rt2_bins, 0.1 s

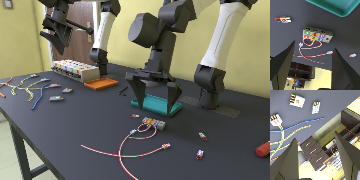R 312 -204 169, 49 39 -78, 11 86 50, 75. L 296 238 47, 42 12 -90, -29 96 -1, 75. Camera 664 490 261, -70 -62 -34, -67 74 2

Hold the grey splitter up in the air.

0 128 128 128 128 128 128 0 128 128 122 129 128 127 0
